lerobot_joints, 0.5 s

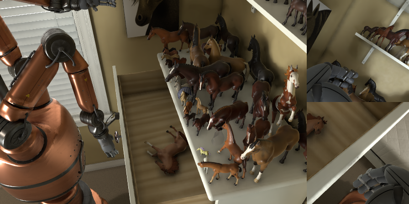R joints -45 56 -38 139 -27 -12 138, 351 -83 1158, 17 56 -81, 10 -83 -55, 46, tips 12 10 104, 18 69 105, 3 69 105, -11 69 102. L joints 31 -24 5 132 100 39 -42, 409 256 1644, 62 -78 -11, -78 -63 -1, 81, tips 13 10 103, 18 -89 104, 3 -89 105, -11 -90 102. Torso joints 457. Camera 425 -878 2100, 10 73 -67, 98 -18 -5
{"right_j1.pos": -45.5, "right_j2.pos": 55.8, "right_j3.pos": -38.3, "right_j4.pos": 138.9, "right_j5.pos": -27.3, "right_j6.pos": -12.0, "right_j7.pos": 138.1, "right_grip.pos": 57, "right_thumb_x.pos": 12.4, "right_thumb_y.pos": 10.5, "right_thumb_z.pos": 104.3, "right_index_x.pos": 17.8, "right_index_y.pos": 69.1, "right_index_z.pos": 104.8, "right_middle_x.pos": 3.0, "right_middle_y.pos": 69.0, "right_middle_z.pos": 105.3, "right_ring_x.pos": -10.7, "right_ring_y.pos": 69.0, "right_ring_z.pos": 101.9, "left_j1.pos": 31.4, "left_j2.pos": -24.0, "left_j3.pos": 4.5, "left_j4.pos": 132.3, "left_j5.pos": 100.1, "left_j6.pos": 39.5, "left_j7.pos": -41.8, "left_grip.pos": 100, "left_thumb_x.pos": 12.6, "left_thumb_y.pos": 10.3, "left_thumb_z.pos": 103.3, "left_index_x.pos": 17.8, "left_index_y.pos": -89.0, "left_index_z.pos": 104.3, "left_middle_x.pos": 3.3, "left_middle_y.pos": -89.5, "left_middle_z.pos": 105.3, "left_ring_x.pos": -10.6, "left_ring_y.pos": -90.1, "left_ring_z.pos": 102.1, "t1.pos": 457.4}

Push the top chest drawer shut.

{"right_j1.pos": -43.3, "right_j2.pos": 65.0, "right_j3.pos": -39.1, "right_j4.pos": 127.7, "right_j5.pos": -26.2, "right_j6.pos": -13.3, "right_j7.pos": 137.5, "right_grip.pos": 57, "right_thumb_x.pos": 12.2, "right_thumb_y.pos": 10.6, "right_thumb_z.pos": 104.3, "right_index_x.pos": 17.9, "right_index_y.pos": 68.9, "right_index_z.pos": 104.8, "right_middle_x.pos": 2.9, "right_middle_y.pos": 69.0, "right_middle_z.pos": 105.3, "right_ring_x.pos": -10.6, "right_ring_y.pos": 69.0, "right_ring_z.pos": 101.7, "left_j1.pos": 31.4, "left_j2.pos": -23.4, "left_j3.pos": 4.6, "left_j4.pos": 131.9, "left_j5.pos": 100.2, "left_j6.pos": 39.4, "left_j7.pos": -42.0, "left_grip.pos": 100, "left_thumb_x.pos": 12.6, "left_thumb_y.pos": 10.3, "left_thumb_z.pos": 103.3, "left_index_x.pos": 17.8, "left_index_y.pos": -89.0, "left_index_z.pos": 104.3, "left_middle_x.pos": 3.3, "left_middle_y.pos": -89.5, "left_middle_z.pos": 105.3, "left_ring_x.pos": -10.6, "left_ring_y.pos": -90.1, "left_ring_z.pos": 102.1, "t1.pos": 457.0}
